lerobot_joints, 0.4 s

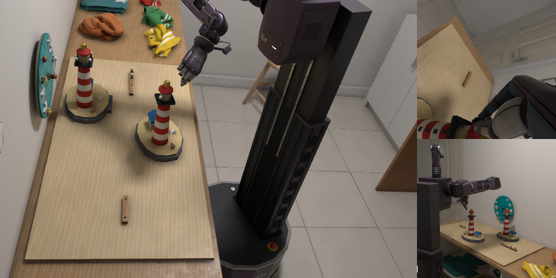R joints 97 32 -112 139 35 -72 56, 406 -12 292, 37 -24 -90, 54 84 0, 0, tips 13 32 105, 14 45 106, 5 37 55, -8 35 48, -18 35 44. Torso joints 799. Base. Camera 966 977 1032, -44 -63 -64, -88 45 17
{"j1.pos": 97.5, "j2.pos": 32.0, "j3.pos": -111.5, "j4.pos": 139.2, "j5.pos": 34.7, "j6.pos": -71.8, "j7.pos": 55.6, "grip.pos": 0, "thumb_x.pos": 12.6, "thumb_y.pos": 31.7, "thumb_z.pos": 104.9, "index_x.pos": 13.6, "index_y.pos": 45.4, "index_z.pos": 106.1, "middle_x.pos": 5.4, "middle_y.pos": 37.3, "middle_z.pos": 54.5, "ring_x.pos": -8.4, "ring_y.pos": 35.0, "ring_z.pos": 48.2, "little_x.pos": -18.4, "little_y.pos": 34.8, "little_z.pos": 43.8, "t1.pos": 798.6, "forward.pos": 0.0, "left.pos": 0.0, "turn_left.pos": 0.0}

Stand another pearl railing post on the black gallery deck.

{"j1.pos": 92.7, "j2.pos": 28.7, "j3.pos": -116.7, "j4.pos": 132.4, "j5.pos": 26.7, "j6.pos": -68.7, "j7.pos": 58.4, "grip.pos": 0, "thumb_x.pos": 14.2, "thumb_y.pos": 41.8, "thumb_z.pos": 101.8, "index_x.pos": 15.0, "index_y.pos": 36.0, "index_z.pos": 103.1, "middle_x.pos": 5.4, "middle_y.pos": 37.4, "middle_z.pos": 54.6, "ring_x.pos": -8.5, "ring_y.pos": 35.1, "ring_z.pos": 48.2, "little_x.pos": -18.1, "little_y.pos": 34.9, "little_z.pos": 43.6, "t1.pos": 800.8, "forward.pos": 0.0, "left.pos": 0.2, "turn_left.pos": 0.0}
